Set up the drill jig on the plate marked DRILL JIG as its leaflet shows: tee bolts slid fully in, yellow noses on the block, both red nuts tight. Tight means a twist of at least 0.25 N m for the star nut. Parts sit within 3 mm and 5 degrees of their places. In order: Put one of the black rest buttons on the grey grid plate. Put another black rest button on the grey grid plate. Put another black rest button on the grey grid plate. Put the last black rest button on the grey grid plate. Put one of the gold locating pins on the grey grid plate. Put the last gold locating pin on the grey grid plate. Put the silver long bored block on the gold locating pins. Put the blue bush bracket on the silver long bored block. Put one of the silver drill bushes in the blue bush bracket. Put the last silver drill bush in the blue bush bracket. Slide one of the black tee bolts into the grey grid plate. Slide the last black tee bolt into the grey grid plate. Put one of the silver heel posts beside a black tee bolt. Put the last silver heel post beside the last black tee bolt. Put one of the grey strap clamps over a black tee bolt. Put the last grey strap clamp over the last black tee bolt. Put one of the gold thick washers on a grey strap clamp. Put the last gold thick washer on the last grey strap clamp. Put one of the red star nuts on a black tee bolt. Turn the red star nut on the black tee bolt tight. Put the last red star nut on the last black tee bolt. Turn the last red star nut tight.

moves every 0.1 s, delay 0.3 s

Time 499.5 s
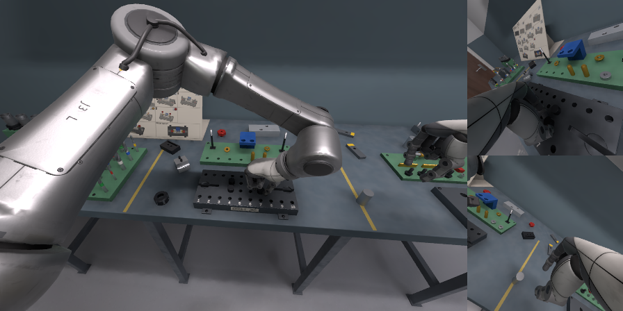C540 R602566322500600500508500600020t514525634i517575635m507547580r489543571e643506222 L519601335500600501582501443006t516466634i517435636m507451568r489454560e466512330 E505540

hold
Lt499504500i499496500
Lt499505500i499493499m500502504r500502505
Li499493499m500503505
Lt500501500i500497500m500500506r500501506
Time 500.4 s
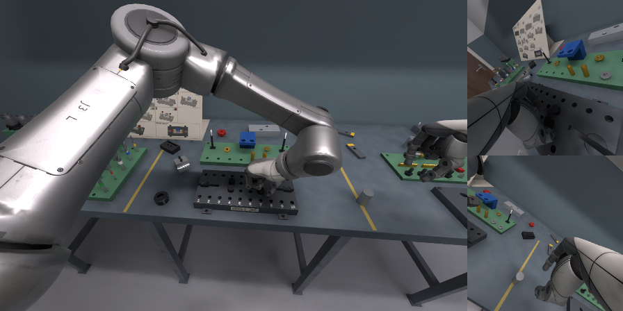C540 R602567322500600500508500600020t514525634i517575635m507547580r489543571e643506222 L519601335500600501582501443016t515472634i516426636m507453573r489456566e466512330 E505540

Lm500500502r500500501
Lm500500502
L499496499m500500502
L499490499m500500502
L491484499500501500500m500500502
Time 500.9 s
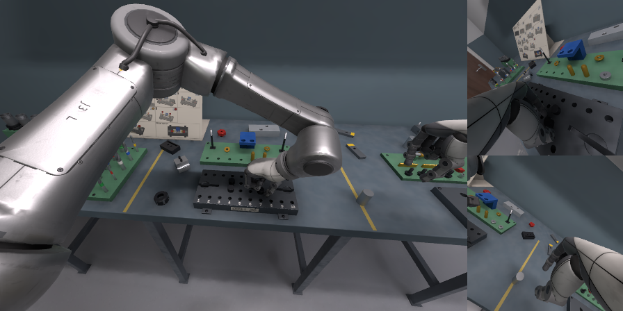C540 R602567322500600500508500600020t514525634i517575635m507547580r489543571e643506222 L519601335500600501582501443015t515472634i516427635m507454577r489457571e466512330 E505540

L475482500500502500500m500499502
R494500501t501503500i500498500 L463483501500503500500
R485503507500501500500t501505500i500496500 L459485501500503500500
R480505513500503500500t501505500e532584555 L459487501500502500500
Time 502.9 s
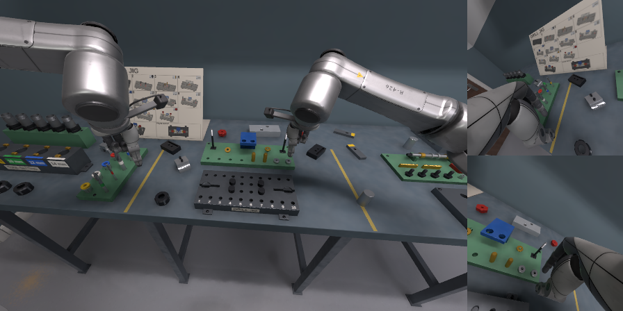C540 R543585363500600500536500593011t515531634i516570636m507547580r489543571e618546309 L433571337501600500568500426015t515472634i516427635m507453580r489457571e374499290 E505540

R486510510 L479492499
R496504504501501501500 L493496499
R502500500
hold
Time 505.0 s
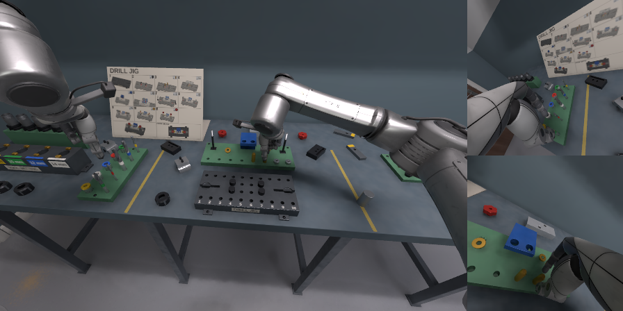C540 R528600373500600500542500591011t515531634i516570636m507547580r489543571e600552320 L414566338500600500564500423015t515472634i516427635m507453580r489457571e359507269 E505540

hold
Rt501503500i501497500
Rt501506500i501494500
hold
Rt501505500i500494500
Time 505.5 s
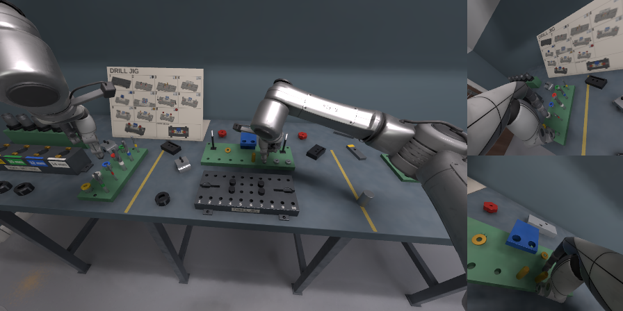C540 R529602373500600500542500591011t515532634i516570636m507547580r489543571e600554320 L414566338500600500564500423015t515472634i516427635m507453580r489457571e359507269 E505540

Rt501505500i501494500
Rt500502499i500497499
Rt500506498i501493497m500500498r500500499
Rt501511496i502488495m500500496r500500497
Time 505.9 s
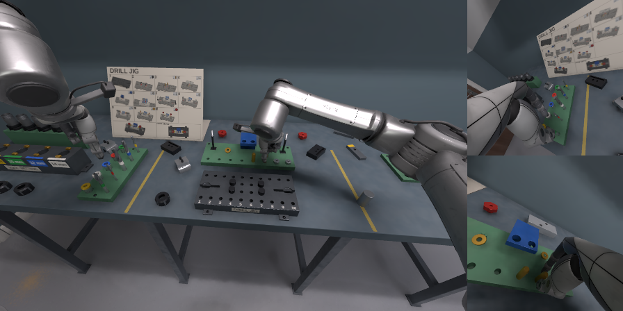C540 R529602373500600500542500591003t516537635i517564636m507547580r489543571e600554320 L414566338500600500564500423015t515472634i516427635m507453580r489457571e359507269 E505540

Rt501513495i502487495
Rt501514496i502488496m500500497r500500497
Rt501513496m500500497r500500497
Rt501513496m500500497r500500497
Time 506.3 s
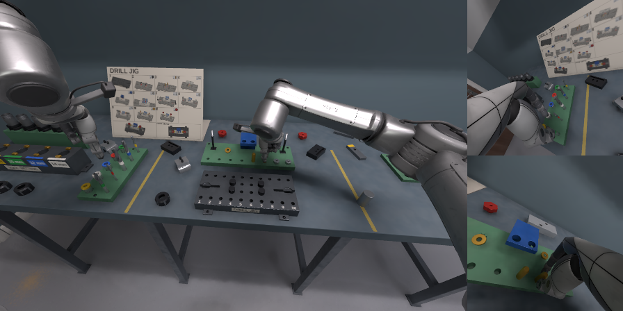C540 R529602373500600500542500591001t516538634i517563635m507547577r489543569e600554320 L414566338500600500564500423015t515472634i516427635m507453580r489457571e359507269 E505540

Rt501513496m500500497r500500497
Rt501512496m500500497r500501497
Rt501512496m500500497r500501497
R501498499t501512496m500500497r500501497
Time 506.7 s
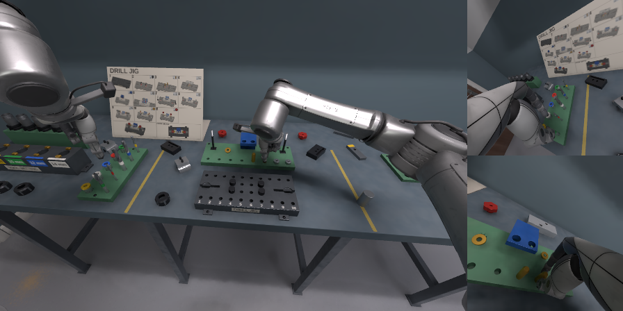C540 R529602373500600500542500591001t517538634i517563635m507548574r489543565e600554320 L414566338500600500564500423015t515472634i516427635m507453580r489457571e359507269 E505540

Rt501512496m500500497r500501498
Rt501512496m500500497
Rt501512496m500501498r500502499
Rt501512496
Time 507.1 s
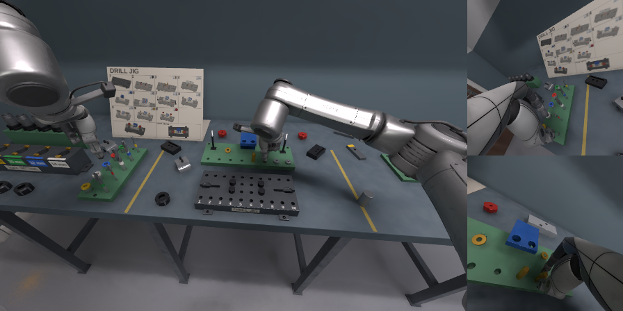C540 R529602373500600500542500591001t517538634i517563635m507548571r489545562e600554320 L414566338500600500564500423015t515472634i516427635m507453580r489457571e359507269 E505540

Rt501512496
R501496499t501512496
R501491498t501512496
R501485498t501512496
R501481498t501512496
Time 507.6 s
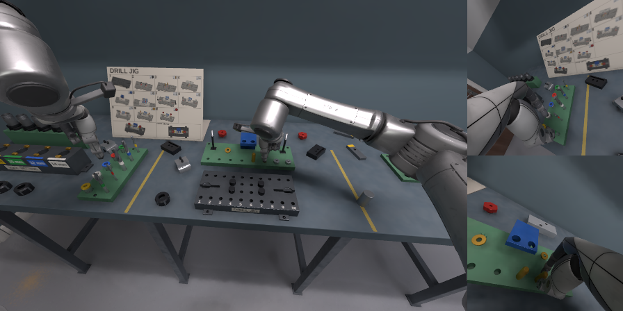C540 R529601373500600500542500591002t517538634i517563635m507549568r489547560e600553320 L414566338500600500564500423015t515472634i516427635m507453580r489457571e359507269 E505540

R495479490t501512496e497485502 Le501500501
R487479478t501512496e493474503
R480484466500499500500t500512496e489465503 Le501501502
R476490460t500512496e484461504
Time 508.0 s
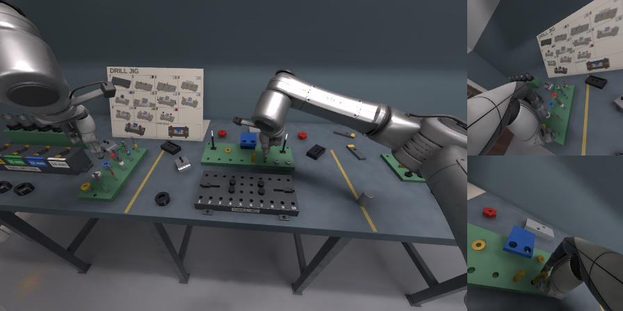C540 R528595373500600500542500591002t517538634i517563635m507549568r489547560e600550320 L414566338500600500564500423015t515472634i516427635m507453580r489457571e359507269 E505540

R475496456t500512496e478462504
R474497456t500512496e474463504
R474500456t500512496e470467504
R475501457t500512496e467472504
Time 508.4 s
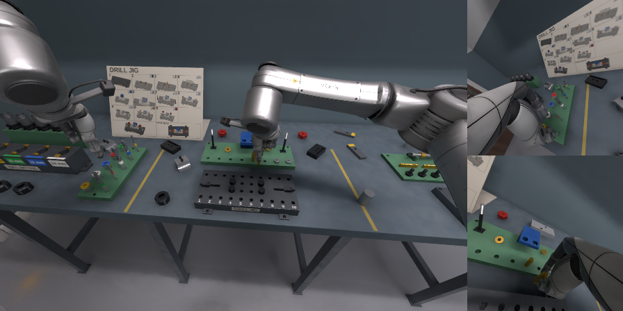C540 R520590359500600501541499591002t517538634i517563635m507549568r489547560e596537321 L414565338500600500564500423015t515472634i516427635m507453580r489457571e359507268 E505540

R479504463t500512496e470477503
R485508473t500512496i502487496e477488503
R492507485t500512496e487499503
R498503494t500512496e495500501
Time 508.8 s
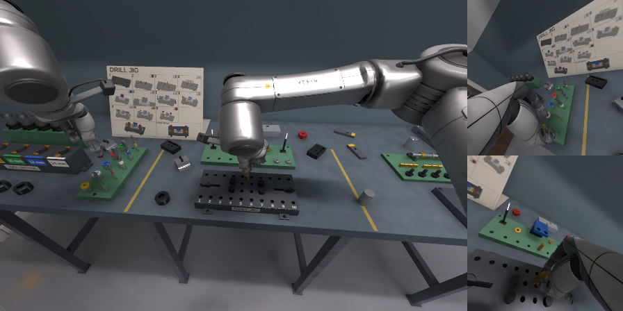C540 R508590340500600501541499591002t517538634i517563635m507549568r489547560e581520323 L414565338500600500564500423015t515472634i516427635m507453580r489457571e359507269 E505540

Rt500512496e499500500
Rt500512496
Rt500512496
R501501499t500512496
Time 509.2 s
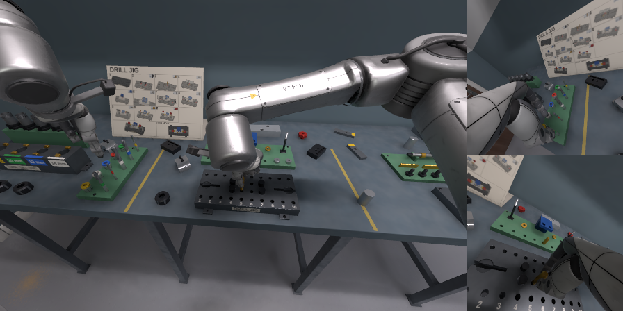C540 R506592336500600500541500591002t517538634i517563636m507549568r489547560e577518323 L414565338500600500564500423015t515472634i516427635m507453580r489457571e359507269 E505540

R502503499t500512496
R502504500t500512496
R501504499t500512496
R501503499t500512496
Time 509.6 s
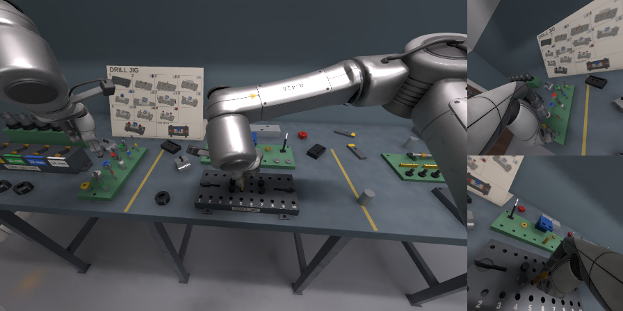C540 R506593336500600500541500591002t517538634i517563636m507549568r489547560e578519324 L414565338500600500564500423015t515472634i516427635m507453580r489457571e359507269 E505540

Rt500512496
R501501499t500512496
Rt500512496
R500502498t500512496
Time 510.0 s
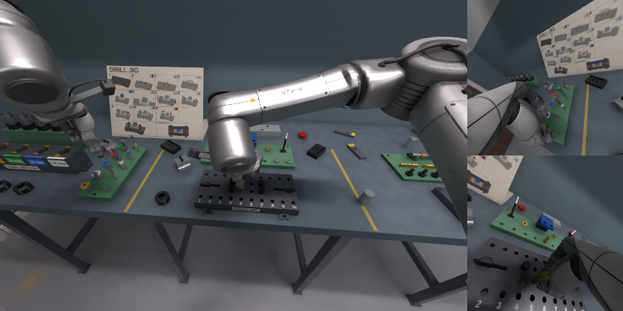C540 R506595336500600500541500591002t516538634i517563636m507549568r489547560e577520324 L414565338500600500564500423015t515472634i516427635m507453580r489457571e359507269 E505540

R500502498501500500500t500512496
R501503498502500500500t500512496
R501504498t500512496
R501504498501500500500t500512496
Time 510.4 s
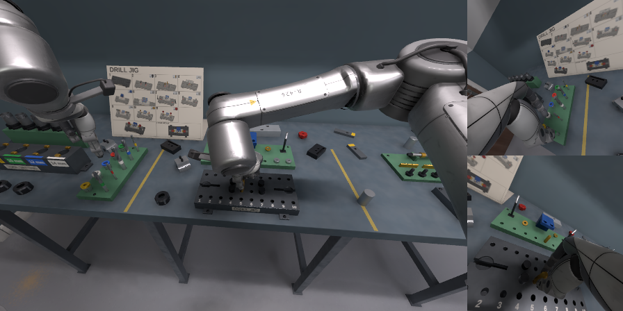C540 R506596336500600500541500591002t516538634i517563636m507549568r489547560e577520324 L414565338500600500564500423015t515472634i516427635m507453580r489457571e359507269 E505540

R500504498501500500500t500512496
R500503498t500512496
Rt500512496
R501500499t500512496i502487495
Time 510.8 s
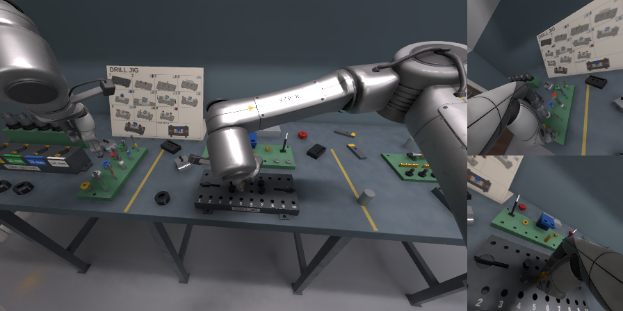C540 R506597336500600502541498591002t517538634i517563636m507549568r489547560e576521324 L414565338500600500564500423015t515472634i516427635m507453580r489457571e359507269 E505540

Rt500512496
Rt500511497
Rt500506498i501494498
Rt500500499i500500501
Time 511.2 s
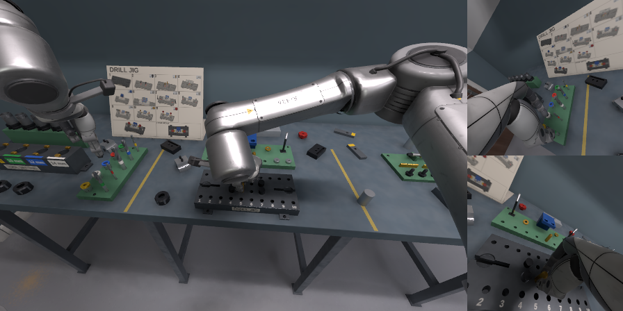C540 R506598336500600503541498591001t517538634i517563635m507549568r489547560e576522325 L414565338500600500564500423015t515472634i516427635m507453580r489457571e359507269 E505540

Rt500499500i500501500
hold
Rt500499500i500500499
Rt500499500i500501500
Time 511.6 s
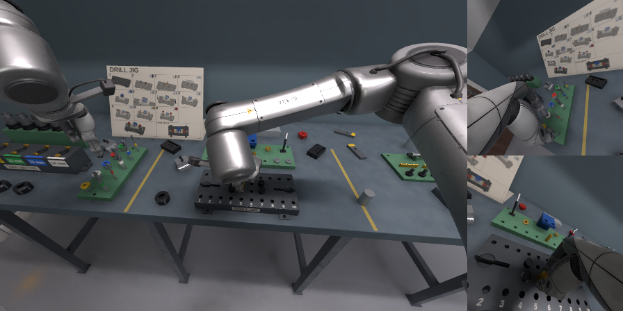C540 R506598336500600502541498591004t516537634i517564636m507549568r489547560e576522325 L414565338500600500564500423015t515472634i516427635m507453580r489457571e359507269 E505540

Rt499495500i499506500m500500501r500499501
Rm500498504r500498505
Rm500497506r500499506
Rt500499500i500501500m499500506r500499506
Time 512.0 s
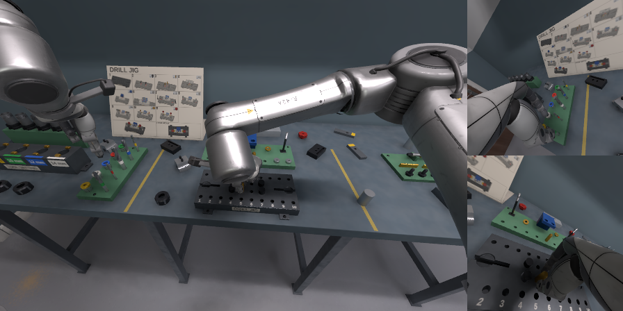C540 R506598336500600502541498591007t516535634i517566636m507549568r489547561e576522325 L414565338500600500564500423015t515472634i516427635m507453580r489457571e359507269 E505540

Rm499500504r500499505
Rr500498504
Rm500500502r500499503
Rm500500502
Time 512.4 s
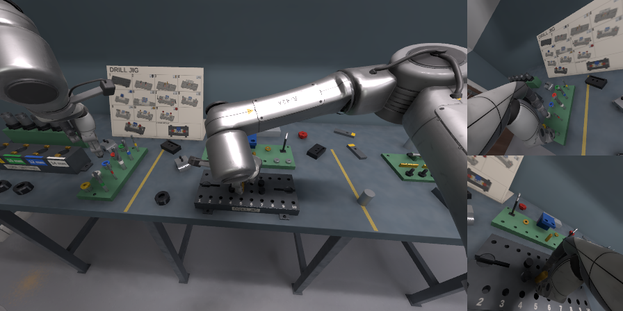C540 R506598336500600502541498591011t515531634i516570636m507547574r489545567e576522325 L414565338500600500564500423015t515472634i516427635m507453580r489457571e359507269 E505540

R501491499m500500502r500500501
R501479499m500500502
R504477507500504500500m500500502
R507484519500510500500m500500502
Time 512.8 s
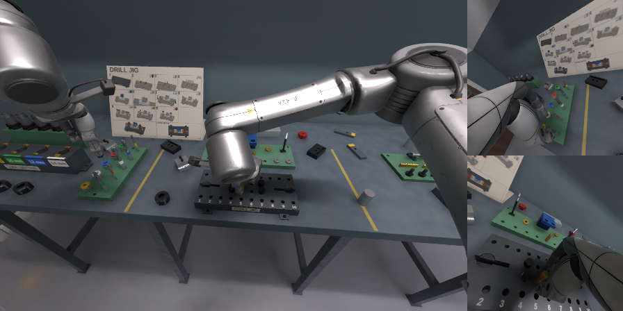C540 R506598336500600502541498591011t515531634i517570636m507547577r489543571e576522325 L414565338500600500564500423015t515472634i516427635m507453580r489457571e359507269 E505540

R510493528500514500500m500501502e500494498
R511496531500516500500
R511497531500517500500e495496500
R511498530500518500500e491491499
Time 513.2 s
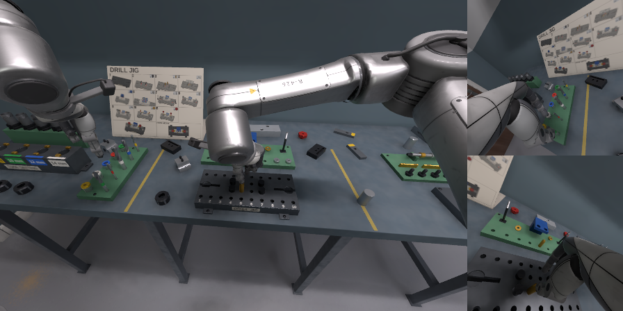C540 R508591343501600502552498585011t515531634i517570636m507547579r489543571e577517323 L414565338500600500564500423015t515472634i516427635m507453580r489457571e359507269 E505540

R511497530500518501500
R511497530500517501500
R511499531500517500500
R511500531500518500500e485501503
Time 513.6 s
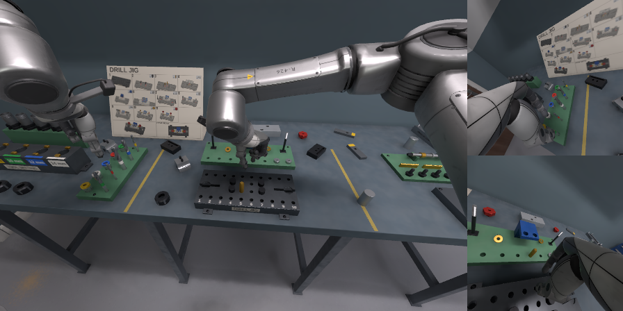C540 R513590356501600501572499569011t515531634i517570636m507547580r489543571e575515323 L414565338500600500564500423015t515472634i516427635m507453580r489457571e359507269 E505540

R510501528501516500500e484498502
R508502523501512500500e487504503
R507503515501507500500e493507503
R504502506
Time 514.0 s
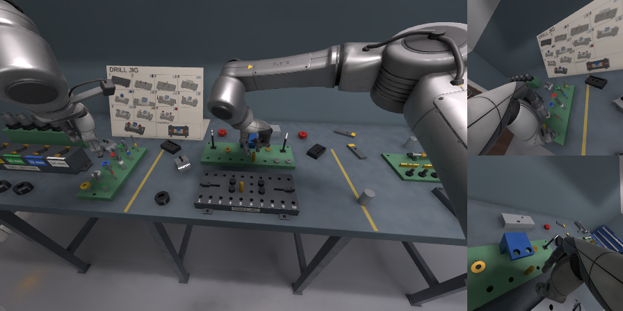C540 R516590368500600499586500551011t515531634i517570636m507547580r489543571e571516324 L414565338500600500564500423015t515472634i516427635m507453580r489457571e359507268 E505540

hold
hold
R501500498
R500506499
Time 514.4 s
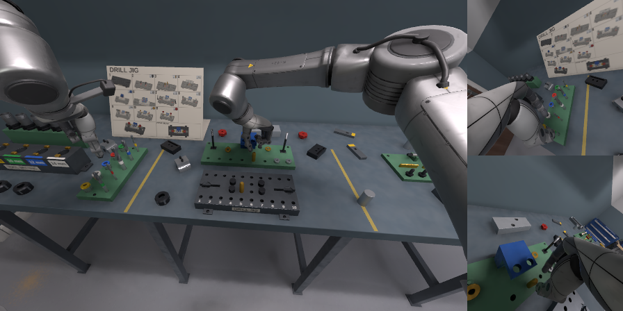C540 R518591374501600500590500543011t515531634i517570636m507547580r489543571e568517324 L414565338500600500564500423015t515472634i516427635m507453580r489457571e359507268 E505540

R500513499500500501500
R501516499
R501517499
R501514499
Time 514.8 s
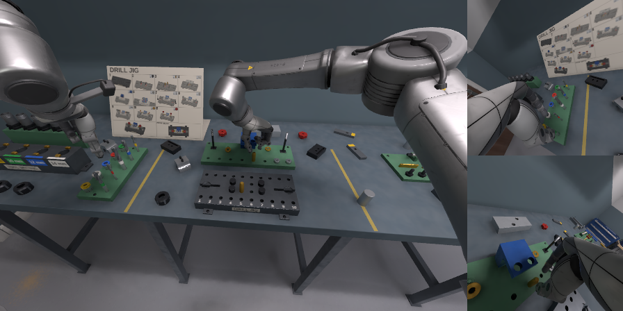C540 R518593374500600500590499543011t515531634i517570636m507547580r489543571e568518325 L414565338500600500564500423015t515472634i516427635m507453580r489457571e359507269 E505540

R501511499
hold
hold
hold
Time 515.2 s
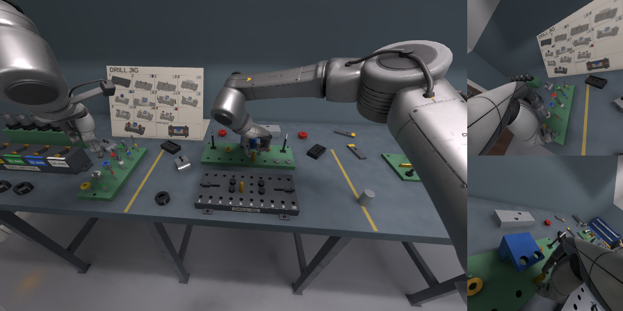C540 R518600374500600500590500543011t515531634i517570636m507547580r489543571e568522326 L414565338500600500564500423015t515472634i516427635m507453580r489457571e359507269 E505540

Rt500503500i500496500
Rt500504500i500494500
Ri500494500
Rt501504500i501494500
Rt501504500i501494500
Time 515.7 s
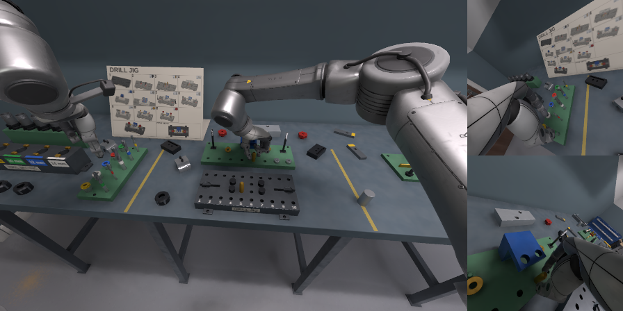C540 R518601374500600500590500543008t516534634i517567636m507547580r489543571e568523326 L414565338500600500564500423015t515472634i516427635m507453580r489457571e359507269 E505540

hold
Ri501495498
R500500498t500507497i501491496m500500497r500500498
Rt501512496i502486495r500500497
